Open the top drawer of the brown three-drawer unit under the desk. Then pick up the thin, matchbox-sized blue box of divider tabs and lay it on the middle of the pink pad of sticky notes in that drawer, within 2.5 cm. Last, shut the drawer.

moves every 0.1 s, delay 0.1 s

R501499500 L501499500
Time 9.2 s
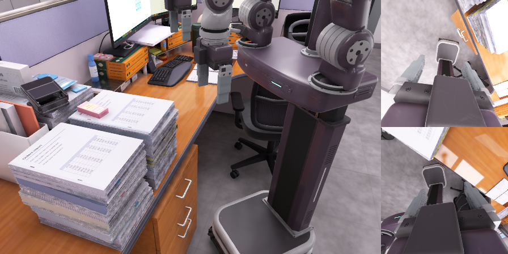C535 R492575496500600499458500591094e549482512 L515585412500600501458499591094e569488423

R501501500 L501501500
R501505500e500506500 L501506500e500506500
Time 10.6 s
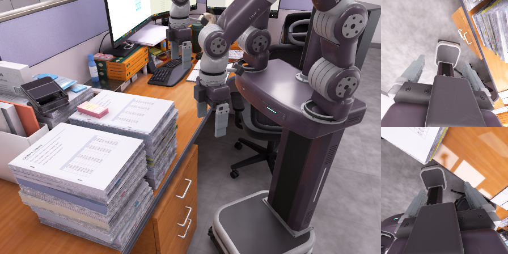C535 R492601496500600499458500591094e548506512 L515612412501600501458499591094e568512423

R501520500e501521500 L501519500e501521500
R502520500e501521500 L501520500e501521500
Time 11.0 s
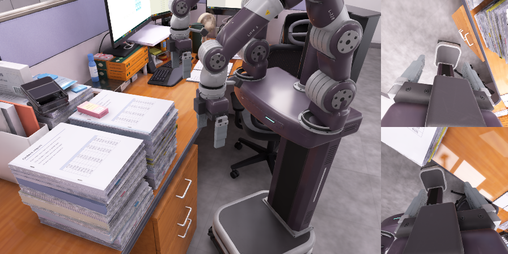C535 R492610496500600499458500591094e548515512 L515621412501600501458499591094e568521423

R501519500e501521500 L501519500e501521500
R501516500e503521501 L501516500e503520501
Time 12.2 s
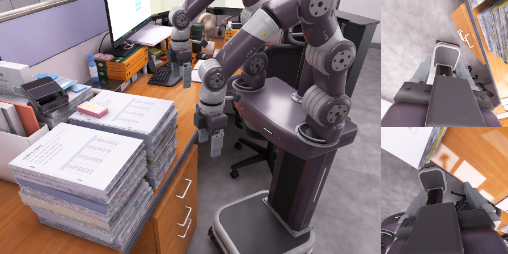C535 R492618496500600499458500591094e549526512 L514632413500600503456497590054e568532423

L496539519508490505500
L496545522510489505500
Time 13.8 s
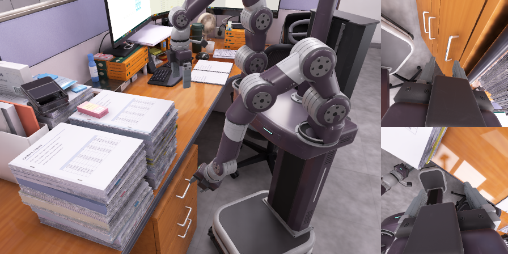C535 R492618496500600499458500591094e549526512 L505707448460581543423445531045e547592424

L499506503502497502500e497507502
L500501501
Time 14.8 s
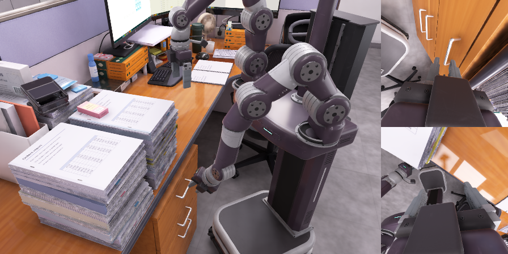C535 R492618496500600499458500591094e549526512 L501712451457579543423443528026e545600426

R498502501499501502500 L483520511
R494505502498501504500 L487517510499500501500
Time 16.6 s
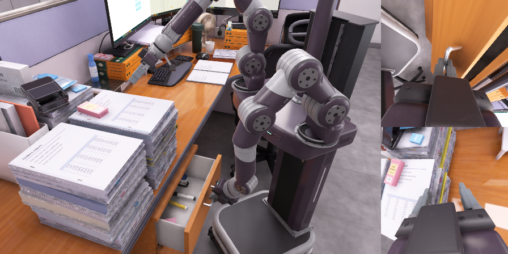C535 R443620507431571488502517598070e536534515 L523722444456579543423443528010e548608421

R467487475500519506500e495534483 L551499485501501500500e509506463
R467486468501520503500 L552499485e514509455
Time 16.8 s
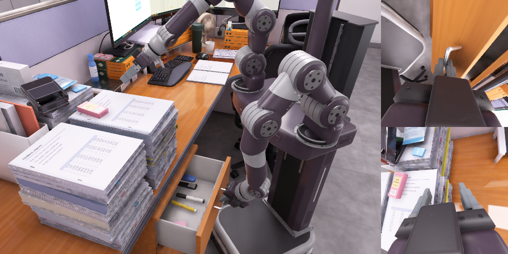C535 R436618503427568496512518598070e535538513 L534722440456579542423443528010e550608414

R463483470503519502500 L551499486e528509449
R465484473504518500500e480508485 L551498486501501499500e542509444
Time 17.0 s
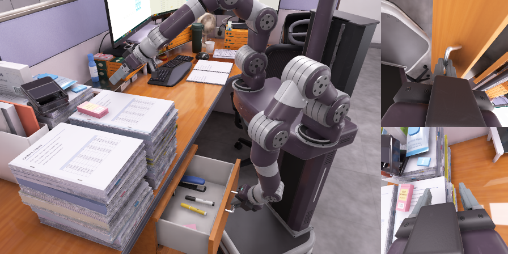C535 R428615497427568508526517595070e532544508 L544723436456579543423442528010e553610404

R465481474506517498500e481511485 L550498487e558508442
R466481475507516496500 L549498488501500500500
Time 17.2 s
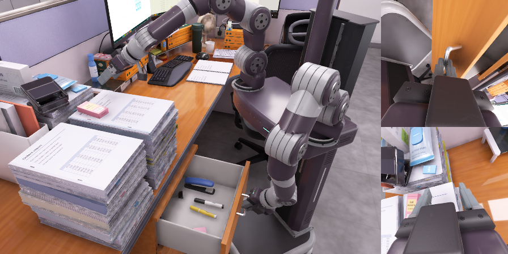C535 R421612492429568519538514591070e524546503 L555723432456579543423442528010e562612392

R468482477507515495500 L542498490
R474485482506512496500 L535498493
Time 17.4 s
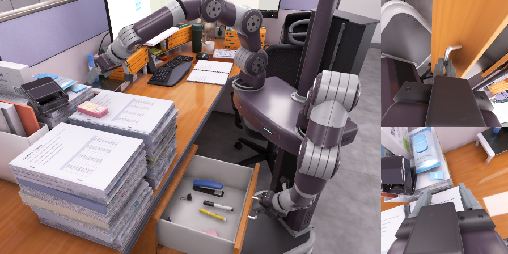C535 R414608486435570531549507587070e515551497 L565723429456579543423442528010e578614380

R481488489504508498500 L525498497
R488492494502505499500 L516498500
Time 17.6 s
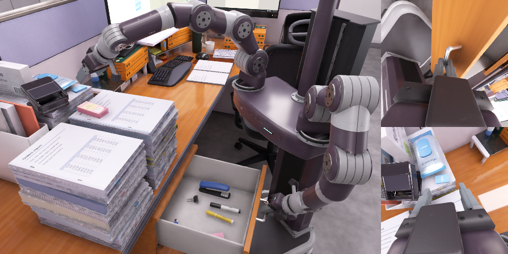C535 R409605483441571538556502583070e507557491 L571723426457579543423442528010e592614375

R494496498501502500500 L508498502
L504498504
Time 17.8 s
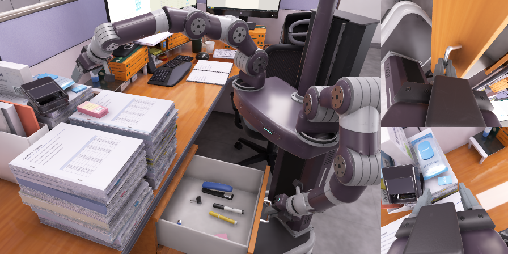C535 R406604481443571541558500581070e502561488 L574723425457579543423443528010e599614374

hold
hold
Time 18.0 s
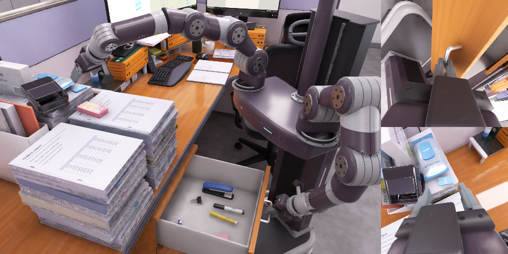C535 R406604481443571541558500581070e501562487 L574723425457579543423443528010e600614374

Re498484499 Le501500501
hold
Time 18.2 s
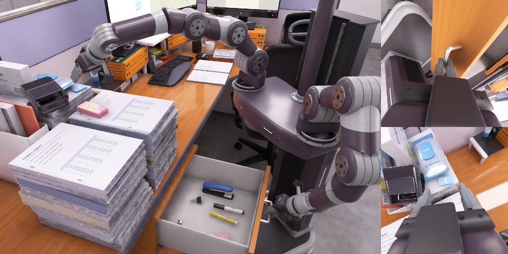C535 R406604481442571541558500581070e501562487 L574723425457579543423443528010e600614374

R502499502
R501499502500500500492
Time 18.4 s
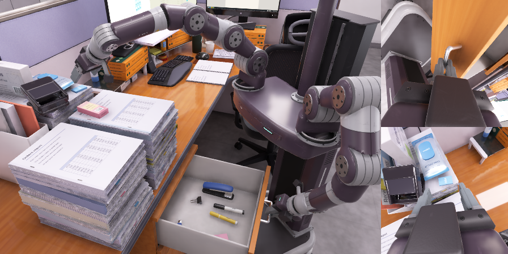C535 R406604481443571541558500581070e501558487 L574723425457579543423443528010e600614374

R497504505
R492511508
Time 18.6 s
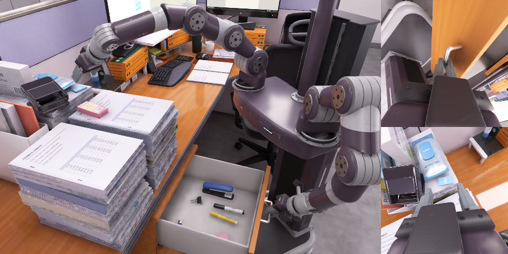C535 R406604481443571541558500581062e501558487 L574723425457579543423443528010e600614374

R486520513
R483526515500499500500
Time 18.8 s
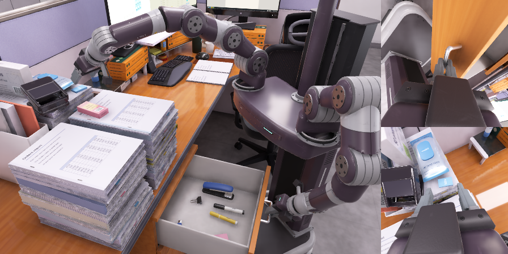C535 R404608483443571542558500581062e500560487 L574723425457579543423443528010e600614374

R484526514
R488521511
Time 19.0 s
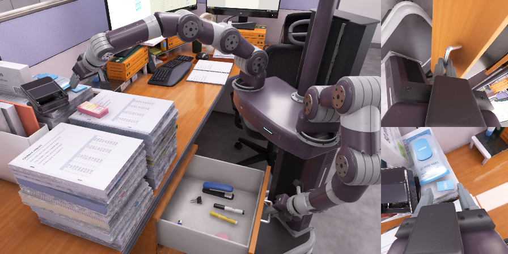C535 R400614486443571541558499581062e497564488 L574723425457579543423443528010e600614374

R493514507
R497508505
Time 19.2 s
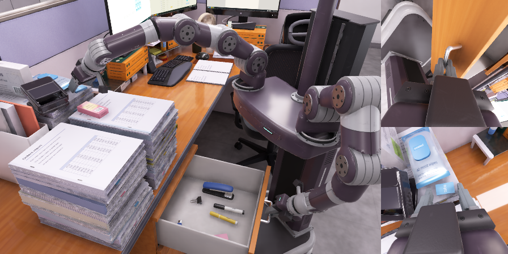C535 R397618488443571541558499582062e494567489 L574723425457579543423443528010e600614374

hold
hold
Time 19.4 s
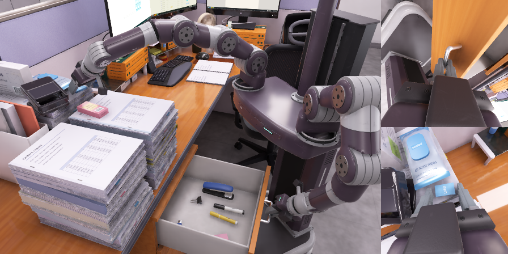C535 R397619488442571541558500582062e493569489 L574723425457579543423443528010e600614374

R500500502500500500460
R500500502500500500460
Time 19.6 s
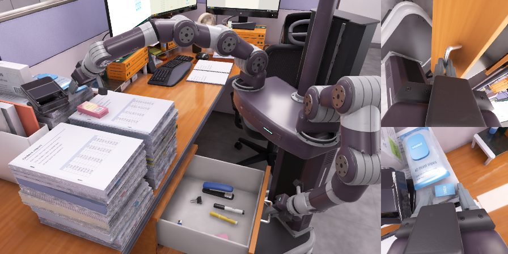C535 R397619488442571541558500582062e493568489 L574723425457579542423443528010e600614374

R501500502500500500460
R501500501500500500490
